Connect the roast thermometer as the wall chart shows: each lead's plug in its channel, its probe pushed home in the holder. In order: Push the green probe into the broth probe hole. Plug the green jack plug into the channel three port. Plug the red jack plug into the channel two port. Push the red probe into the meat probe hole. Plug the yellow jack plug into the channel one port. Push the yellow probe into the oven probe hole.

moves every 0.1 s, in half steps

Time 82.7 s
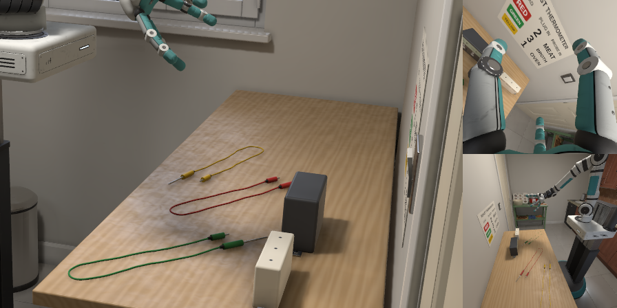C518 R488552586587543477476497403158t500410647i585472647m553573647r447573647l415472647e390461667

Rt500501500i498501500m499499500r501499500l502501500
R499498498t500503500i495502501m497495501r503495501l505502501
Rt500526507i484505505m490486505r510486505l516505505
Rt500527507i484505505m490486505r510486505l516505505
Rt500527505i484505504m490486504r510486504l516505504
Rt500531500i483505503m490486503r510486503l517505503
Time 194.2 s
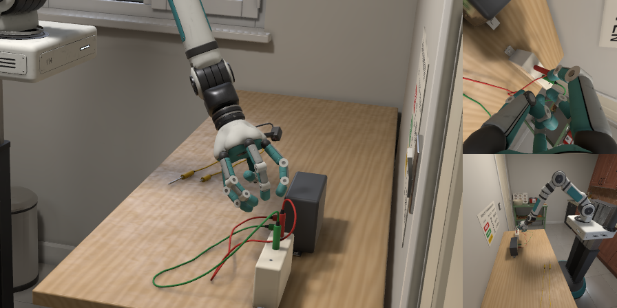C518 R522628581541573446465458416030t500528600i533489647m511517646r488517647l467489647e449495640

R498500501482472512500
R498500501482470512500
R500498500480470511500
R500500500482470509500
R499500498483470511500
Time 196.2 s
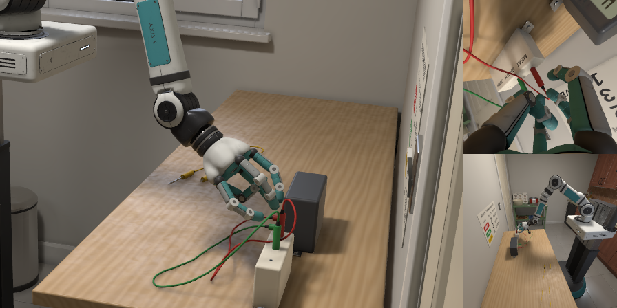C518 R525631579572558462552419473030t500529600i533489647m511517646r488517647l467489647e447502628

hold
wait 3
R497498500
hold
R497498500
hold
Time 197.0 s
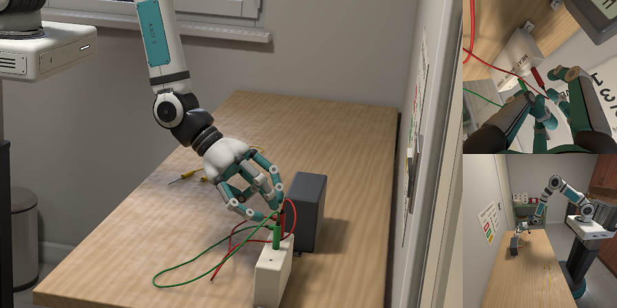C518 R525631578572558462552419473030t500528600i533489647m511517646r488517647l467489647e446502628

hold
Rm502501501r498501500
hold
Rm501501500
hold
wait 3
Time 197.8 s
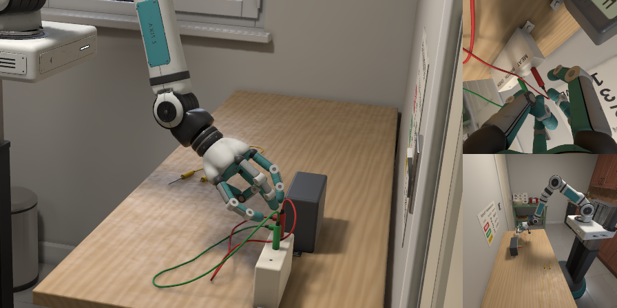C518 R525631578572558462552419473032t500528600i533489647m513518646r487518647l467489647e446502628

hold
hold
R508504494503500500500
R517508489503502500500
R515508490
R508504497
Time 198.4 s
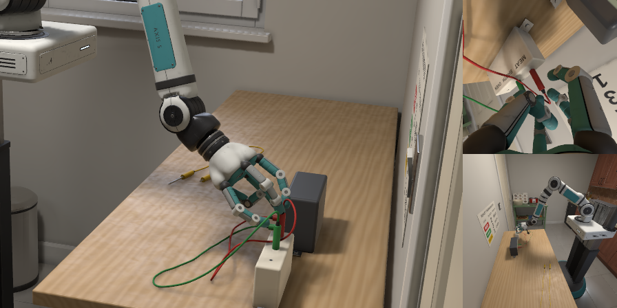C518 R528633577571559462552419472032t500528600i533489647m513518646r487518647l467489647e448504627

hold
hold
Rm496494500r505494500
hold
Rm496494500
Rm496494500r504494500
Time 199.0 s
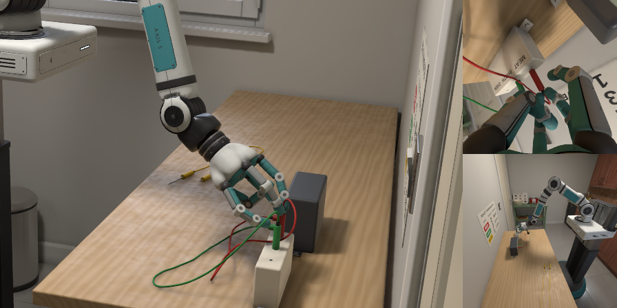C518 R528633577571559462552419472024t500529600i533489647m510512647r490513648l467489647e448504627

Rm495494499r504494499
Rm495495499r505495499
Rm494496499r506495499
Rm493496499r507496499
Rm492496499r509495497
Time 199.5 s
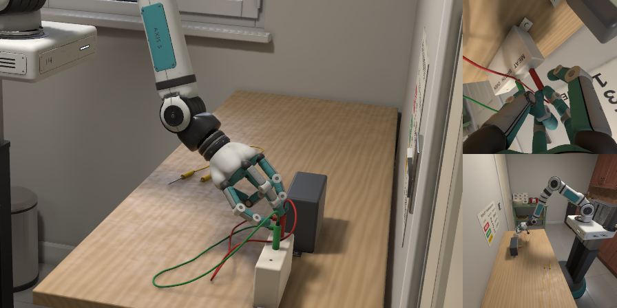C518 R528633577571559462551419472020t500529600i533489647m508509649r491509650l467489647e448504627

Rm490494496r513492493
hold
hold
R500508500m498501498
R497514500498500501500m498504499
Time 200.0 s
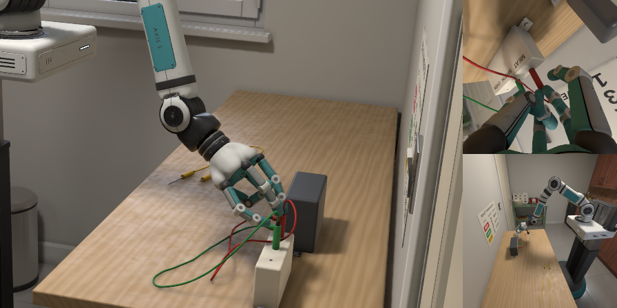C518 R528633576571558461551419472017t500528600i533489647m509509649r494507648l467489647e448504627

R498518501m497505500
R500518503m492502497
R501516502m489499495
Rm489497495r509491494
hold
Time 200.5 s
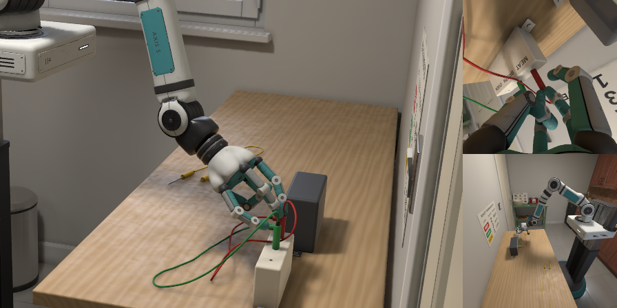C518 R528634576572557461551418473020t500528600i533489647m510512649r495510649l467489647e449506626

hold
R503508500
R503500500
R501492502
R501488502
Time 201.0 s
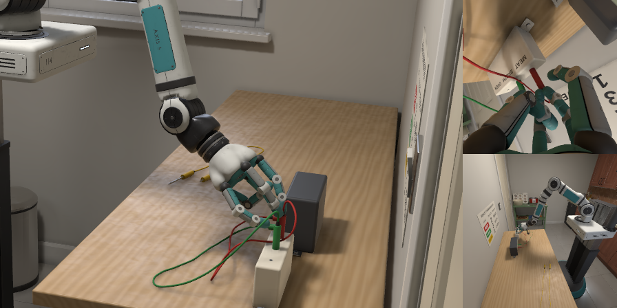C518 R528633576571558461552419473016t500529600i533489647m508509647r494506649l467489647e448505627

R501488502
Rm493502499r511496495
hold
Rr511498496
Rm504506501r496506501
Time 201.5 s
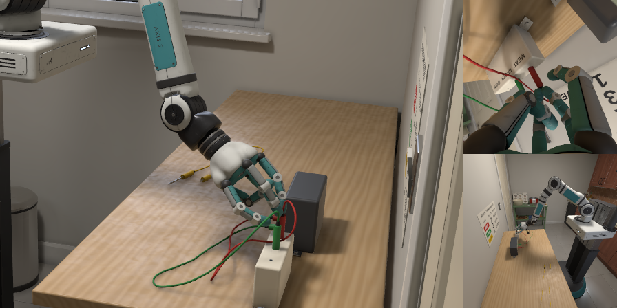C518 R528632576571559461552419472015t500528600i533489647m507508647r494504648l467489647e448504627

hold
Rm505505501r495505501
Rm505505500r495505501
Rm502503500r496506501
Rm501503499r497507500
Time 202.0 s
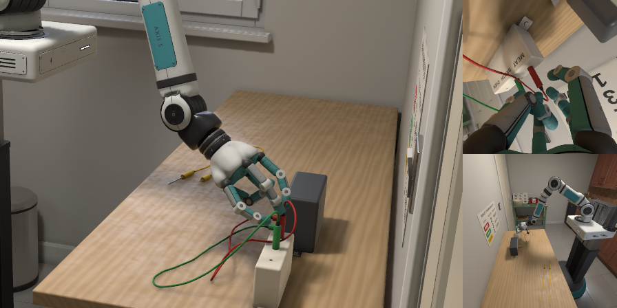C518 R529632577571559461552419472026t500528600i533489647m513514647r488511649l467489647e448504627

Rr498507500
Rm500501499r499504499
Rr501501498
hold
hold
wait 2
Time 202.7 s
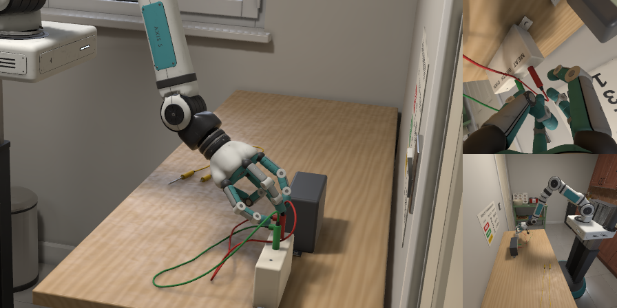C518 R529632577571559461552419472030t500528600i533489647m512516646r488516647l467489647e448504627

R489494509501496507500
R478488520501492517500
R470486536501488527500
R467490555501484533500
R466492570503482533500
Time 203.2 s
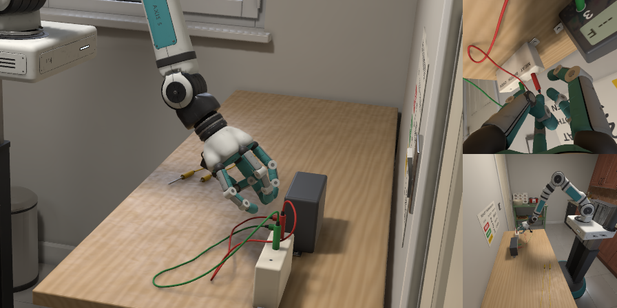C518 R522630586561573469570432478030t500529600i533489647m512516646r488516647l467489647e444496632

R468496579503480533500
R470500591505480532500
R470502593507482531500
R478502571505488522500
R486502544503492513500
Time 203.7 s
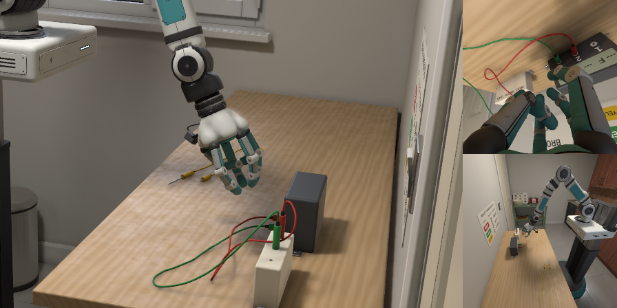C518 R515631607545587479587452488030t500528600i533489647m512516646r488516647l467489647e443487643

R491504533503494510500
R491504530502494509500
R489502532502494509500
R491502533503496508500
R491502530502496506500
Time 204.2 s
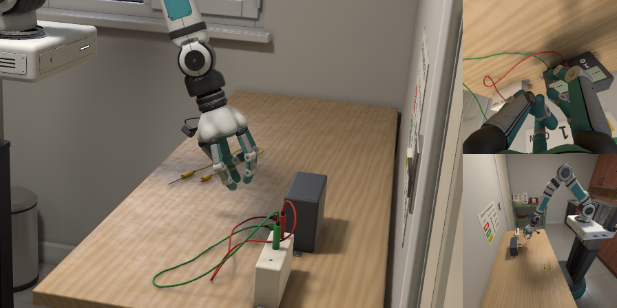C518 R512632617538591484591460492030t500528600i533489647m512516646r488516647l467489647e443486647

R493502521501496504500
R496500511500498503500
hold
hold
hold
hold
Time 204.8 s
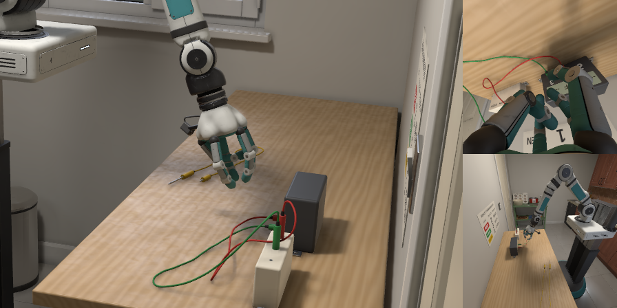C518 R512632619537592484592462493030t500528600i533489647m512516646r488516647l467489647e443486648

R497500500500500500500
hold
R497498500
hold
hold
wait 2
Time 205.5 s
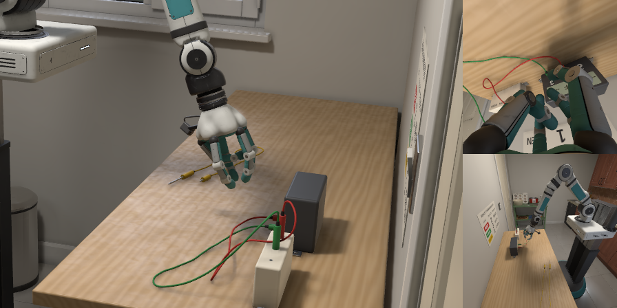C518 R512632619536592484592462493030t500528600i533489647m512516646r488516647l467489647e443486648

hold
hold
hold
hold
hold
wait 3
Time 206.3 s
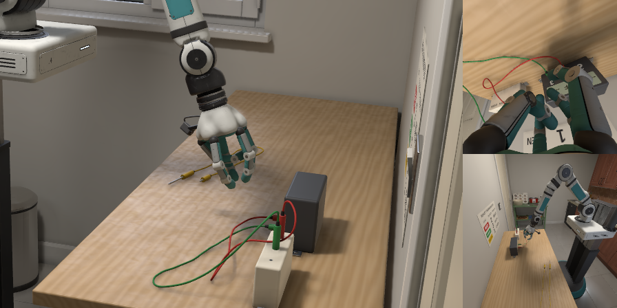C518 R512632619536592484592462493030t500528600i533489647m512516646r488516647l467489647e443486648

hold
hold
R495498507508496501500e496502495
R494496518517490502500e495498491
R489502547525480508500
R476508583532470518500
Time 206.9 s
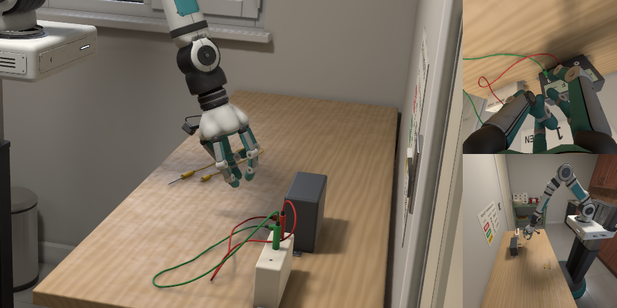C518 R514631619540591486591459495030t500528600i533489647m512516646r488516647l467489647e443486648

R464514621534458529500
R445524656530450540500
R431532680526442551500
R421538693518436558500
R415542695510434561500
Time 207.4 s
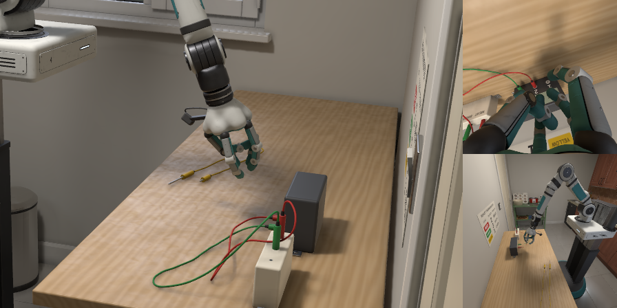C518 R514633641534594507593466511030t500529600i533489647m512516646r488516647l467489647e445485652

R418544689502434560500
R427540671494436553500
R444534647489442544500
R466526614489454532500
R485520586491466520500
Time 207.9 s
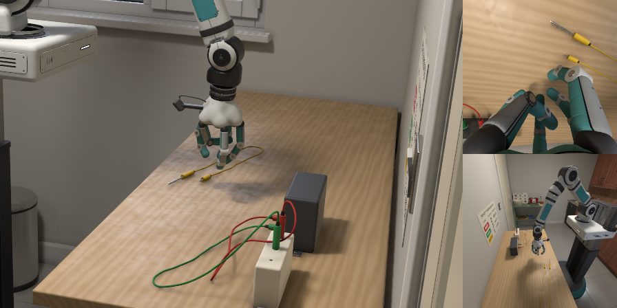C518 R502642677496599511585497552030t500528600i533489647m512516646r488516647l467489647e453490670

R489516573487468518500
R489516570481468521500
R491518566471470521500
R493518559461468521500
R494516551451468521500
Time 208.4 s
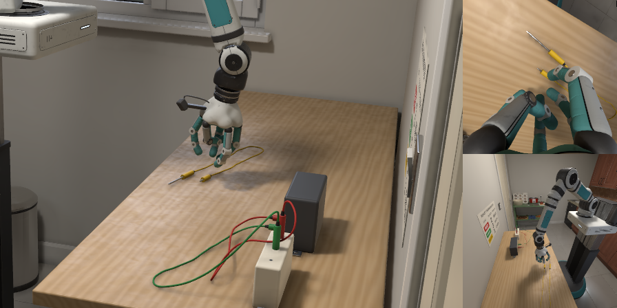C518 R498647696482598510569505573030t500528600i533489647m512516646r488516647l467489647e463494682

R496514544439468520500
R500512536427466520500e503566623
R502512529414464520500e492584631
R506510523401462520500e485598642
R508508519388460520500e483608652
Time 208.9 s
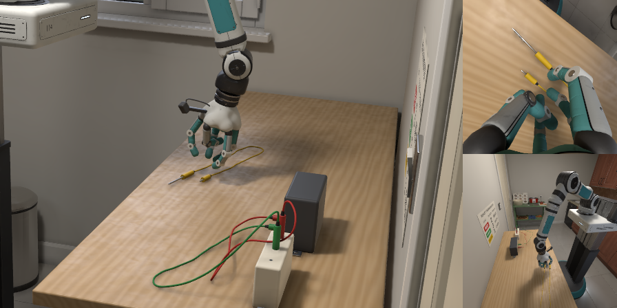C518 R497651704478597509561506579030t500529600i533489647m512516646r488516647l467489647e467498689

R510508515381458521500e481620659
R509506508374458519500e497518512
R511502501373458517500e496512508
Re496514508
Re496514511
Re496514511
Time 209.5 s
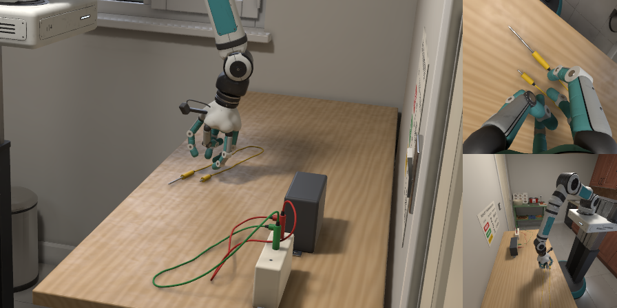C518 R497652706477597509559506580030t500529600i533489647m512516646r488516647l467489647e467499690

Re496514511
Re496514511
R510504503e496514511
Re496514511
Re496514511
R499498498500500500500
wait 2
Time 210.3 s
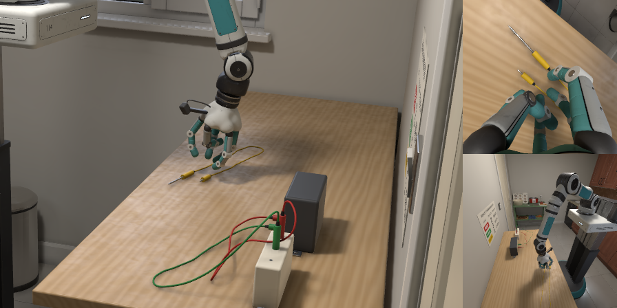C518 R497652706477597509559506580030t500529600i533489647m512516646r488516647l467489647e467500690

hold
R497468512507500499500
R497442522512500498500
R498454517509498498500
hold
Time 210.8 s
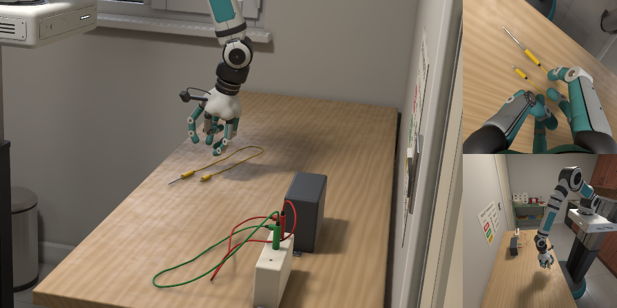C518 R497644710477596515559501581030t500529600i533489647m512516646r488516647l467489647e465493690

hold
hold
hold
hold
hold
R498496497
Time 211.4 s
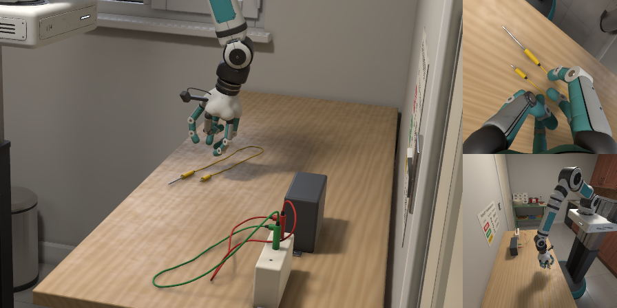C518 R497644710477596515559501581030t500528600i533489647m512516646r488516647l467489647e465493690

hold
hold
hold
hold
hold
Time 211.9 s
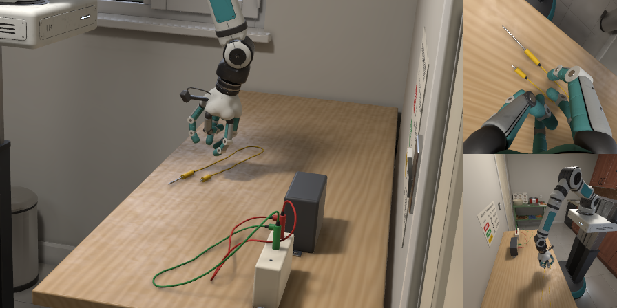C518 R497644709477596515559501581030t500528600i533489647m512516646r488516647l467489647e465493690

R498500501502502499500
R502502506503502498500
R507504509503500495500
R512506516507500492500
R515508519507500489500
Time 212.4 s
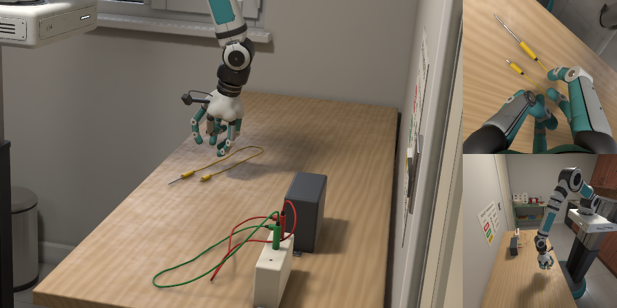C518 R500645713482597519559496581030t500529600i533489647m512516646r488516647l467489647e465494690

R520508522506502488500
R523510525507502487500
R527512524508502484500
R533512522507504479500
R539510523505504478500
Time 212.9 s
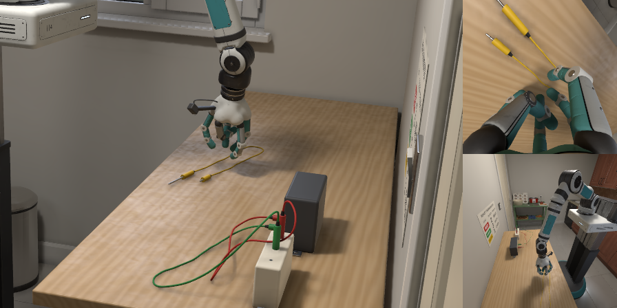C518 R509649720497597524559482578030t500529600i533489647m512516646r488516647l467489647e466497692

R545508521504502476500
R551506516502502473500
R553506509498504471500
R554504503493504472500
R553502496490504472500
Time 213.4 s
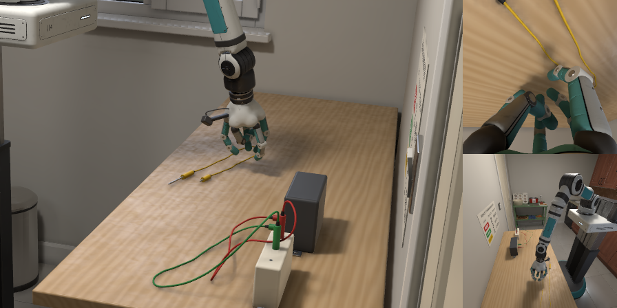C518 R524651723521595522555470578030t500528600i533489647m512516646r488516647l467489647e466500696

R550502489486506473500
R545504479481506477500
R537504473478506479500
R528504468475508484500
R517502463471508490500
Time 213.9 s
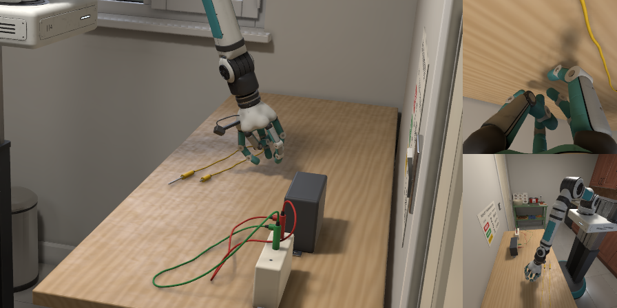C518 R536653716539592501555475580030t500528600i533489647m512516646r488516647l467489647e467504699

R506502457469508494500
R498502456469508499500
R492498458468508505500
R484494461469508509500
R475494466472506512500
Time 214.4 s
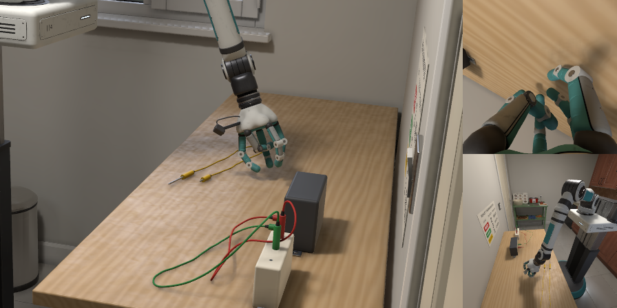C518 R534653704535589472560501580030t500529600i533489647m512516646r488516647l467489647e466507703

R466496471474506518500
R457496475475506523500
R451496483480504526500
R448494490484504528500
R445494495487504531500
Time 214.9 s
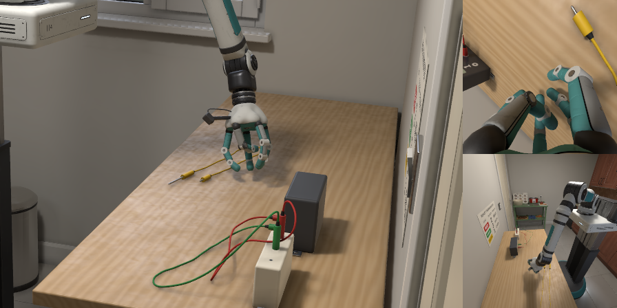C518 R521652698512588454559531574030t500528600i533489647m512516646r488516647l467489647e466509706

R443496499489504532500
R445496505494504531500
R448494508497502528500
R450494511498502527500
R456494512500502526500
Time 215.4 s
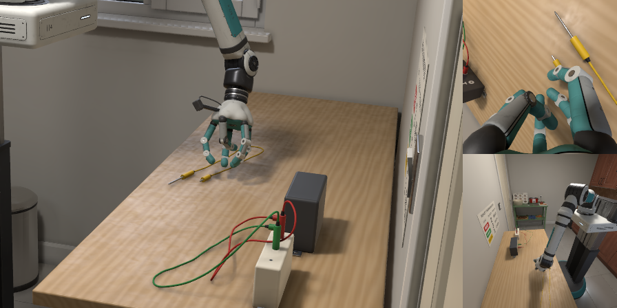C518 R506651701487586450550549571030t500528600i533489647m512516646r488516647l467489647e465511709

R462494513503502523500
R466492512503500520500
R472492512502500516500
R479494509503502510500
R485496504503502508500
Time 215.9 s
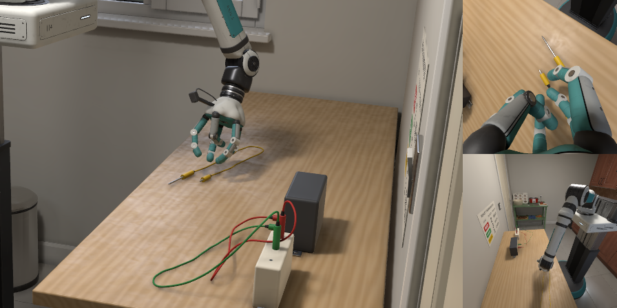C518 R499650704474584453543554573030t500529600i533489647m512516646r488516647l467489647e465511710

R491498502501500504500
hold
hold
hold
R493524488
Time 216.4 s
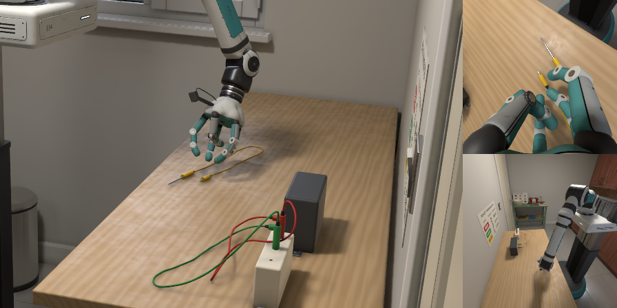C518 R498650705473584453542554573030t500529600i533489647m512516646r488516647l467489647e465512710

R488548482
R490544485
R496528495
R497518500
R497512500
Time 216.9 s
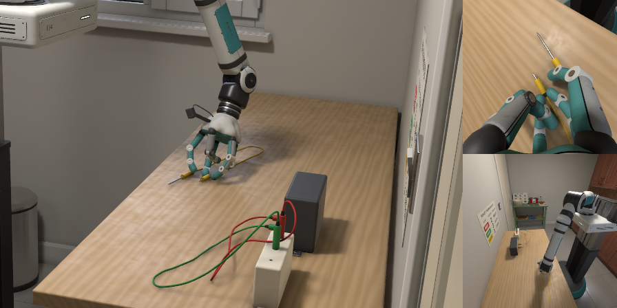C518 R497660702473584452542555573029t500528600i533489647m513516646r488515646l467489647e466520710

R499504498
Rm499502501r499503501
Rm498504502r499505501
Rm497505503r498507502
Rm492497500r506496500
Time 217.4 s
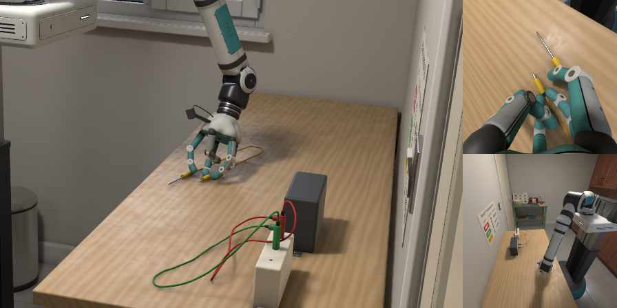C518 R497660702473584453542554573028t500528600i533489647m511515647r488516646l467489647e466520710

Rm491497500
hold
Rm493496499r507496499
Rm493496499r508497499
Rm492496498r509498499
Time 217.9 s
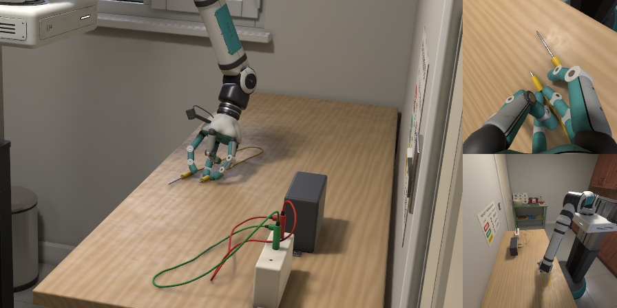C518 R497661702473584453542554573020t500529600i533489647m508509648r491510648l467489647e466520710

hold
hold
hold
hold
R496488498
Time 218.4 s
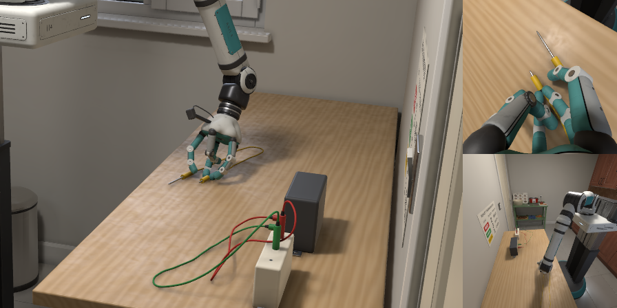C518 R497660702473584453542555573019t500528600i533489647m508508648r491509649l467489647e466520710

R496474498
R498458497504500499500
R498452497508500497500
R498466497
hold
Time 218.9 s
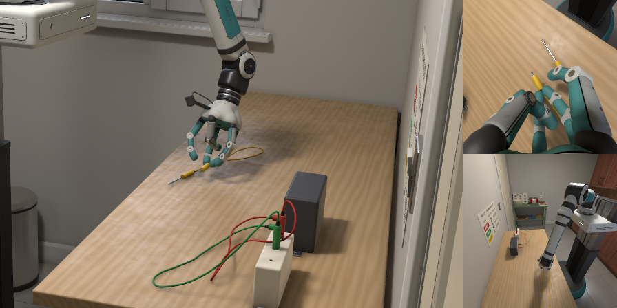C518 R497652702475586455543551575020t500528600i533489647m508508648r491510649l467489647e465510708

hold
hold
hold
R499496498498492501500
R499494498497482500500
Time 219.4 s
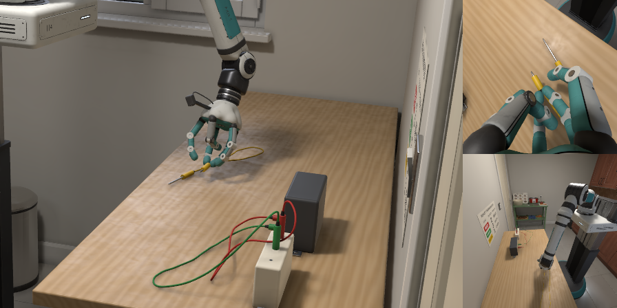C518 R497652702476585454539552576020t500529600i533489647m508508648r491510649l467489647e465510708

R498494497494472499500
R501492494493466501500
R501492489493466501500
R502494486493466501500
R503494482491466502500
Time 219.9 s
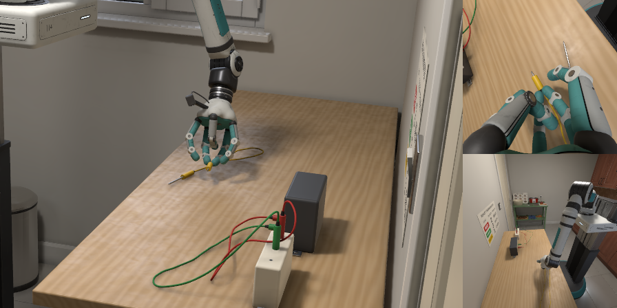C518 R498650699491582443514558581020t500529600i533489647m508508648r491510649l467489647e462508712

R505492478492466503500
R507494474492464503500
R508494468491464505500
R508496465492466506500
R510496461492466506500
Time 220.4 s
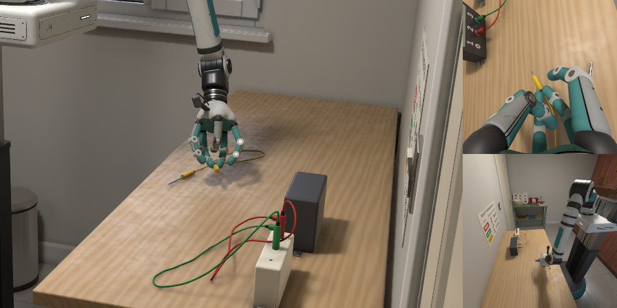C518 R502649691507577437484563576020t500528600i533489647m508508648r491510649l467489647e462507712

R514496453492466506500
R514496448492466506500
R516496443493466508500
R519498441495468509500
R523500436493468511500
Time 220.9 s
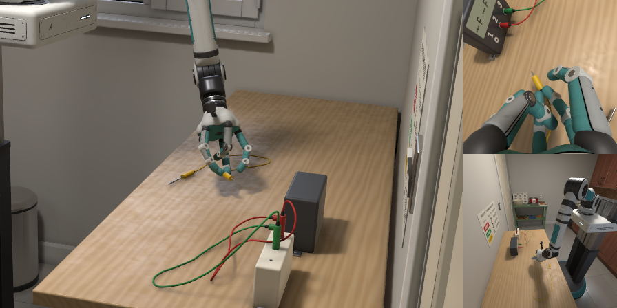C518 R508649676521575437456565562020t500528600i533489647m508508648r491510649l467489647e465505705

R524500430493466511500
R525502429495466509500
R527502428496466508500
R528504429497466510500
R529504431497466510500
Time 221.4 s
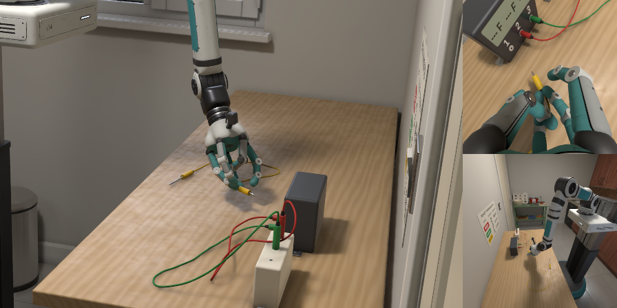C518 R516650657533575443433561542020t500529600i533489647m508508648r491510649l467489647e469504690

R530506438496466508500
R530506445496466508500
R529506454498464507500
R526506462497464505500
R520508471497468505500
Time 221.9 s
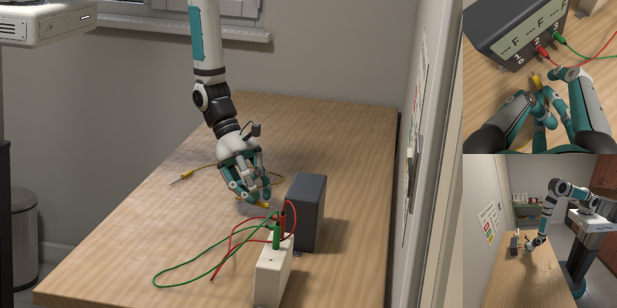C518 R524652645544576452420557517019t500528600i533489647m508508648r491510649l467489647e471506674

R521506481497472505500
R516504488498476504500
R509502493500482503500
R503500498498490501500
hold
